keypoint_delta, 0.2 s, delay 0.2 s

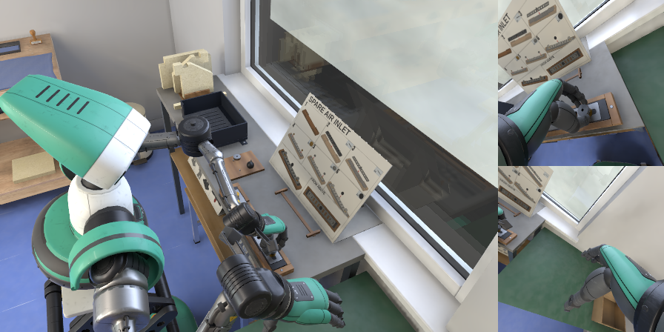R 84 648 332, 0 100 0, 92 0 39, 96, tips 15 -12 123, 21 106 124, 4 106 125, -13 107 122, -28 104 102. L 69 924 686, 1 100 0, -77 1 -64, 20, tips 15 -28 124, 24 -62 125, 6 -63 125, -10 -43 56, -22 -42 51. Base. Camera 981, 0 67 75, 100 0 0

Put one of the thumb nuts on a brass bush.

R500500500 L501500500510501512491501487t501488497i499503499m500507498r500500500l500500500
